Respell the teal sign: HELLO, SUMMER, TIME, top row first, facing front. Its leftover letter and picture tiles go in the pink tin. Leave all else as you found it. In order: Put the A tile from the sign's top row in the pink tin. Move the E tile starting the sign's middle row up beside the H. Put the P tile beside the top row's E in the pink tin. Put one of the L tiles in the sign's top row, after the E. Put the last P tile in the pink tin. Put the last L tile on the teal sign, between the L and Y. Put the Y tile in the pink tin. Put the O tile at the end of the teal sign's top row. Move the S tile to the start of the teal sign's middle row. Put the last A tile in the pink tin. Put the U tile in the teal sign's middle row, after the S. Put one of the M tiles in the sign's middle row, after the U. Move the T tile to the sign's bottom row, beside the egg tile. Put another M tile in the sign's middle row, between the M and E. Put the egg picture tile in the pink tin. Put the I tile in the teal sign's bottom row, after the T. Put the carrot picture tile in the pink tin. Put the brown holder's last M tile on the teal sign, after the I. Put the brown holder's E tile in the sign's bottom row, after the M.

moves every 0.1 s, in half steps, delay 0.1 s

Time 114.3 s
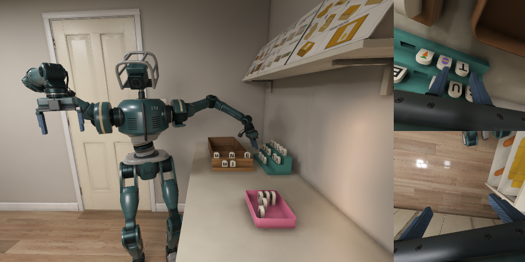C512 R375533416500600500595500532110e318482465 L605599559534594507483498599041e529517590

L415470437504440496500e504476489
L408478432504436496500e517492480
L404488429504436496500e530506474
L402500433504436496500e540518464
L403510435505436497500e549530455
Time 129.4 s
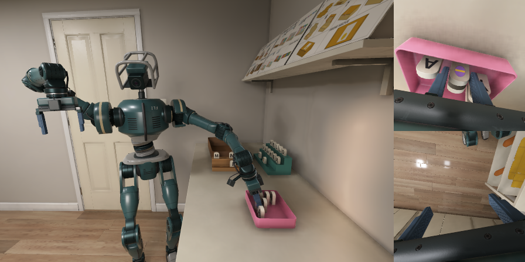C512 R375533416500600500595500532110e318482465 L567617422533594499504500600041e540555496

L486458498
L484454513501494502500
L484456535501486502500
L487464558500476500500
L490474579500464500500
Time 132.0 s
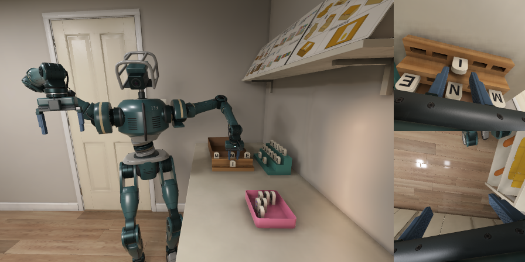C512 R375533416500600500595500532110e318482465 L560607524502595533400500506041e545518569

L500540513
L499536512
L500526509
L501514506
L501508502
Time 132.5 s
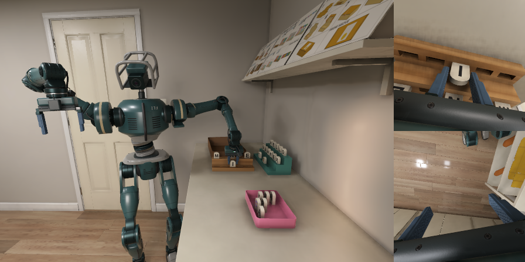C512 R375533416500600500595500532110e318482465 L560616527502594534400500506041e546520567

L500504500500500500484
hold
hold
hold
L500498500
L500490500
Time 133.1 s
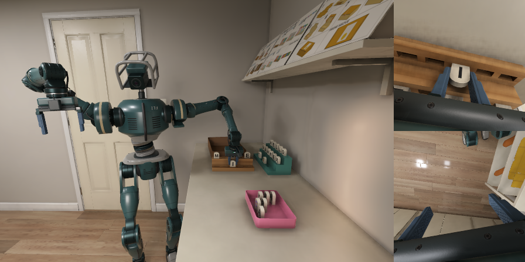C512 R375533416500600500595500532110e318482465 L560617527502594533400500506035e546520567

L500478500
L500466500e490492516
L504454498500502500500
L515442495500510500500
L530432492500522500500
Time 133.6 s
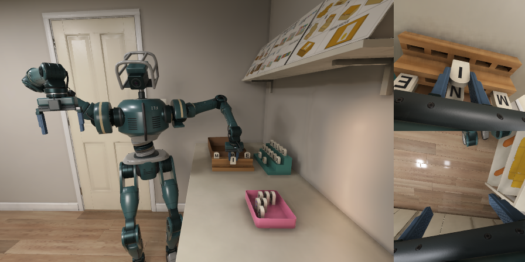C512 R375533416500600500595500532110e318482465 L560608527503594533400501507035e544518570

L545430500499536503500
L558432513499546503500
L567440527500554500500
L575450539499560498500
L582468548500562500500e470482533
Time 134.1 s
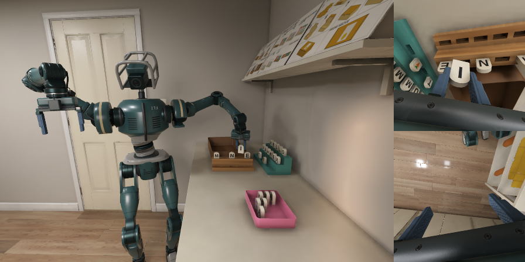C512 R375533416500600500595500532110e318482465 L575590530515595529412500547035e539511576

L585486554500564500500
L587506557500564500500
L587522557499564498500
L582538553499564498500
L578550548502562499500e509534504
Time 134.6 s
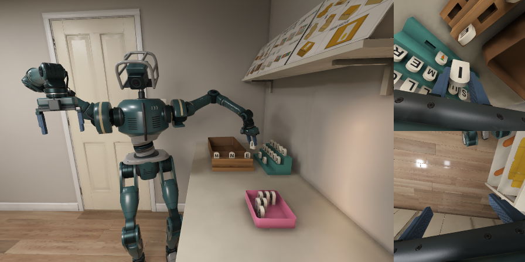C512 R375533416500600500595500532110e318482465 L599590545528595515454500589035e533508583

L570560537502558499500e520542495
L561566523500552500500e524542486
L550562511499540498500
L538556499499528498500
L519544497500516500500
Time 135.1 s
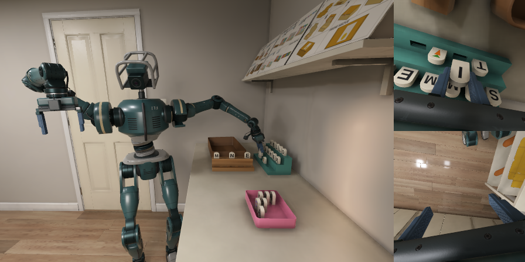C512 R375533416500600500595500532110e318482465 L616606552532595500499500600035e538518581

L505530497
L499516498
hold
L498500501
hold
hold
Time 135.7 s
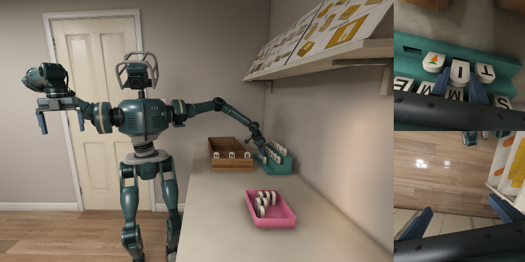C512 R375533416500600500595500532110e318482465 L618612552532595499504500600035e541522578

L500504500
L498506501
L500508500
L500510500
L499512498
L500512500
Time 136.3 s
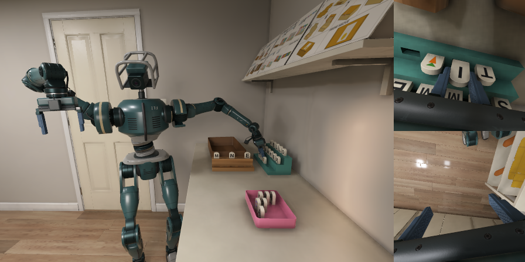C512 R375533416500600500595500532110e318482465 L618614552532595499504500600035e541522577

L500510500
L500510500
L500510500
hold
hold
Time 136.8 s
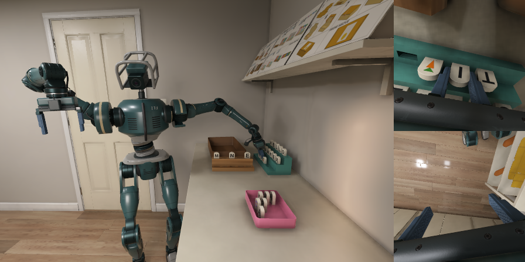C512 R375533416500600500595500532110e318482465 L618617552532595499504500600035e542523576

L500500500500498500510
L500500500500500500506
hold
L497494499
L494482501
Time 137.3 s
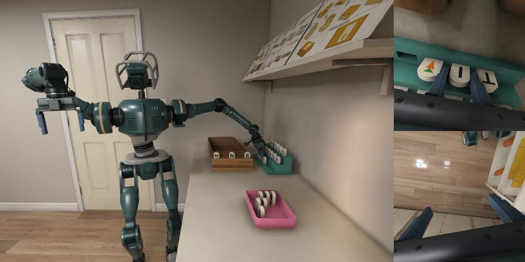C512 R375533416500600500595500532110e318482465 L617617552532595499504500600041e542524576

L489468501
L485456501
L486458485500500504500
L491466460501500511500
L498484443500500513500
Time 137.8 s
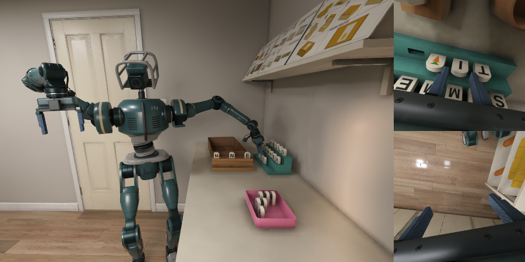C512 R375533416500600500595500532110e318482465 L614608551531595499504500600041e539519580

L505502439500498513500
L505508455501498511500
L502504481500500504500
L501500497
hold
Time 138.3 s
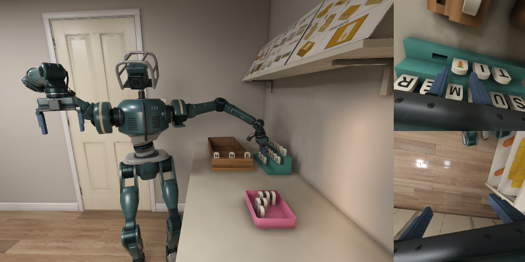C512 R375533416500600500595500532110e318482465 L615607539521598500503500600041e544522573

hold
L503510501
L508524503
L510536502499502498500
L509538500
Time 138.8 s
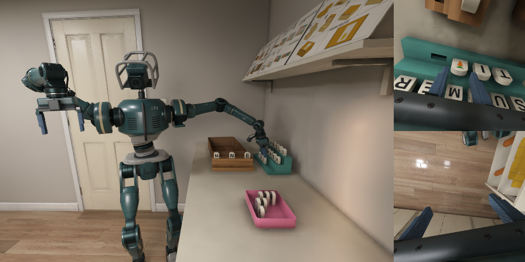C512 R375533416500600500595500532110e318482465 L616609539522598499503500600041e544523572

L507530501
L504520500
L502510499
L502504499500500500484
hold
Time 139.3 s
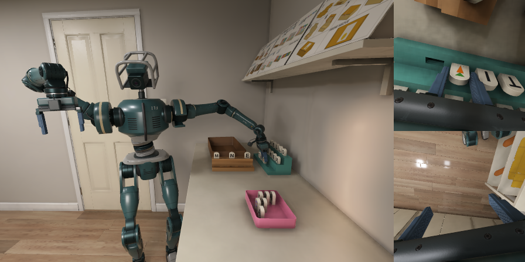C512 R375533416500600500595500532110e318482465 L617616539522597499504501600041e546526568

hold
hold
hold
L500494500
L500486500
L500472500e492498515
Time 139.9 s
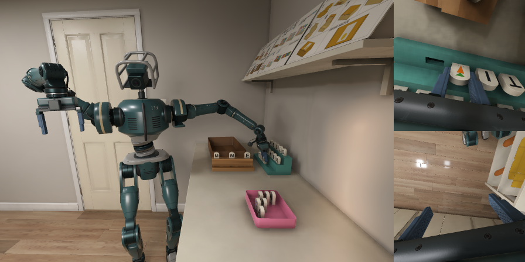C512 R375533416500600500595500532110e318482465 L617616539522597499504500600035e546526568

L500458500
L494456487
L484460468
L472466445
L463472427
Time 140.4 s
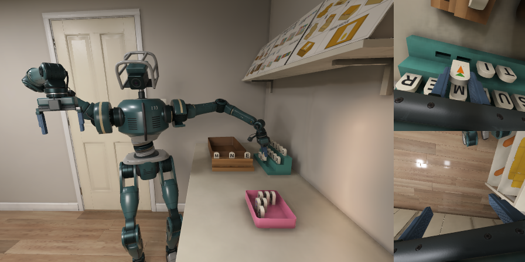C512 R375533416500600500595500532110e318482465 L616606536523597499504500600035e544524572

L456476412
L450480400501500502500
L448484392
L446488386
L445492385
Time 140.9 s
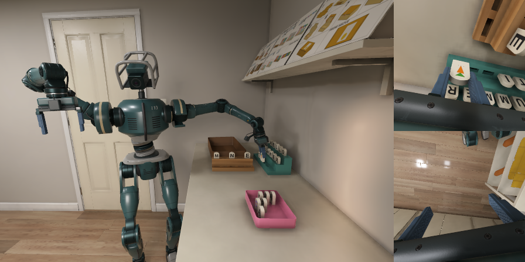C512 R375533416500600500595500532110e318482465 L603599511522597500504499600035e547525568

L445494385
L445496385
L445498385
L446502384
L446504384e511534405
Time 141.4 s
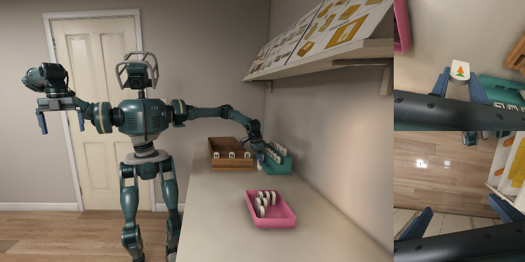C512 R375533416500600500595500532110e318482465 L587597479523597500504499600035e553535550

L447504385
L452506390
L456510399
L463512409
L471512425
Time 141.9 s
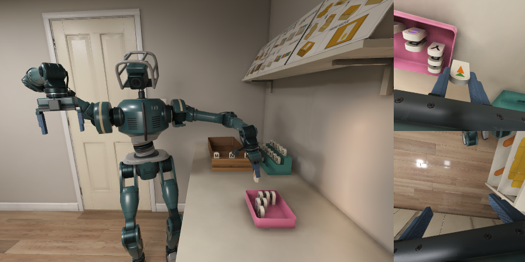C512 R375533416500600500595500532110e318482465 L573599448522597500504499600035e552544523

L480514443
L490512462
L496504484
hold
L501500502500502500500
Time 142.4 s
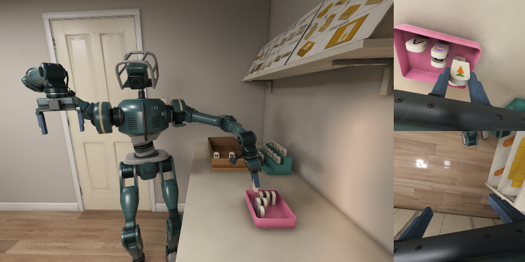C512 R375533416500600500595500532110e318482465 L568602435523597500504500600035e549547509

hold
hold
L498508501
L498522501
L497540499
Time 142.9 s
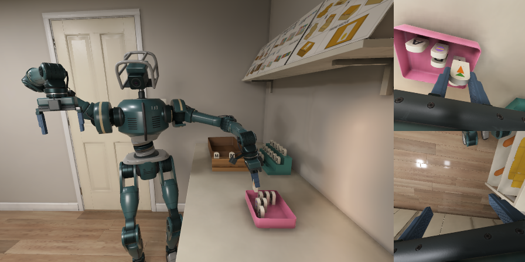C512 R375533416500600500595500532110e318482465 L568602435523597499505500600035e549547510

L497554499
L498556501
L501546502
L500532500
L500520500
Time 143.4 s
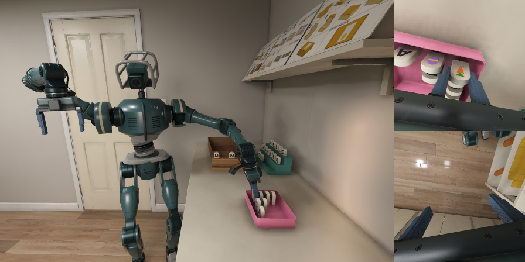C512 R375533416500600500595500532110e318482465 L568615435522597500505499600035e547551509

L500510500
hold
hold
L500502500500500500510
L500502500500500500506
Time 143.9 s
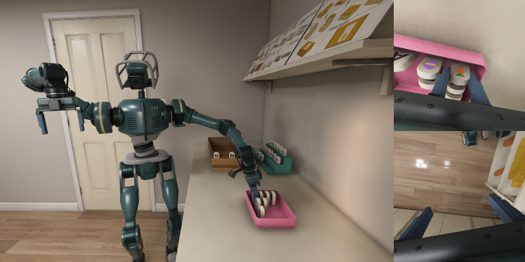C512 R375533416500600500595500532110e318482465 L568618435523597499505500600035e547552509

hold
hold
L498496501
L497486499
L496474500
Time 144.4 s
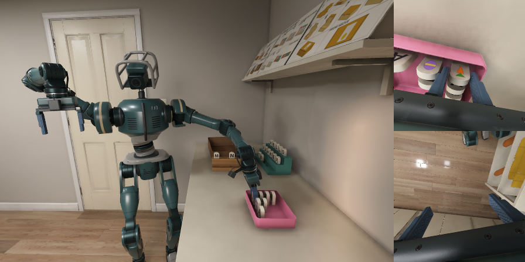C512 R375533416500600500595500532110e318482465 L568618435523597499505500600041e547552509

L491460500
L487452502500498500500
L481448512500488500500
L474448524502476499500
L468452534502464499500
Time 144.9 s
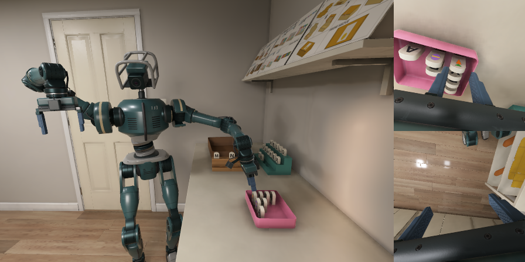C512 R375533416500600500595500532110e318482465 L564605437523597500498500600041e549549511

L462454541502454499500
L458458550502444499500
L454462556502440499500
L453466562504438500500
L451468563504438500500
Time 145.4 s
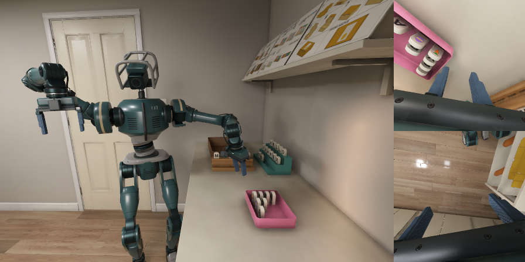C512 R375533416500600500595500532110e318482465 L553593450521597512451500587041e551545517

L451472563504438498500
L451474563502436499500e508478530
L452476560503436501500e509474536
L455478558504438500500e506484535
L459482552504444500500
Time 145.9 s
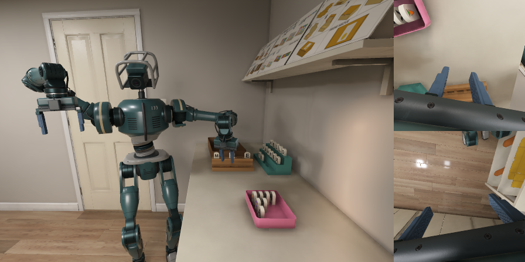C512 R375533416500600500595500532110e318482465 L540586468511596524411500545041e553541525

L464486545502450499500
L471490537502460499500
L478492527503474501500
L488496513501488502500
hold
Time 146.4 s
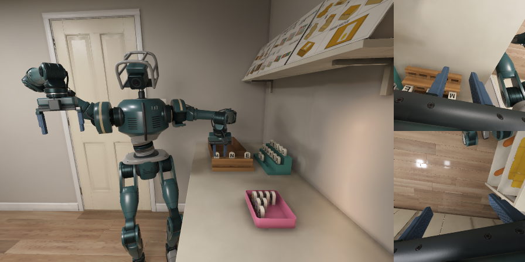C512 R375533416500600500595500532110e318482465 L532582478503596528400500510041e554539533

L500500500
hold
B499500500
B492503501
B480508502
B467512503
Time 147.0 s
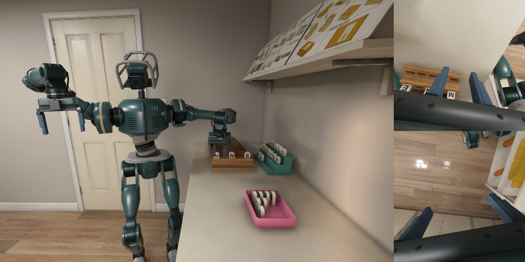C512 R375533418500600500595500532110e318482466 L532583480502596528400500509041e554539534

B457516503
B449519504
B445520505
B445520505
B448519504
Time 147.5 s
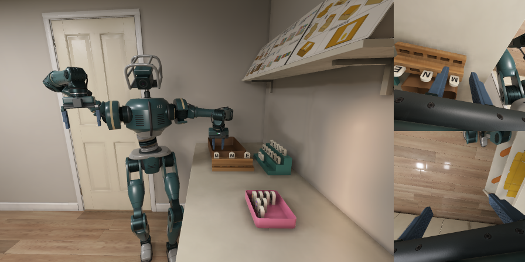C512 R378533446500600500594500533110e320482491 L533582511502596528400500507041e555539562

B453517504
B462514503
B473510502
B486505501
hold
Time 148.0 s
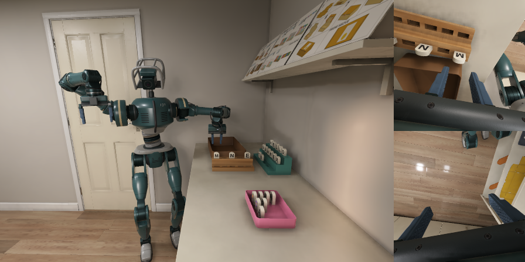C512 R379533469500600499594500534110e321482515 L534582535501596527400500506041e555539590

hold
hold
hold
hold
hold
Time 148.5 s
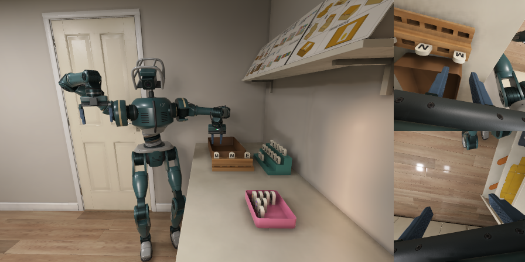C512 R379533468500600500594500534110e321482515 L534582535501596528400500506041e555539590

hold
L500518504
L502536508
L502550513
L503556514499500498500
L501560515
